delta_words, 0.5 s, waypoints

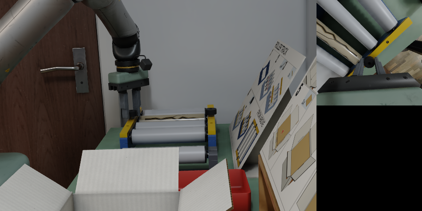R -95 311 1354, 0 100 0, -73 0 -68, 30. Camera 400, -1 21 98, 100 6 0

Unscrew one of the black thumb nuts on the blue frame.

R up 3 near 1 ccw 61 close 10
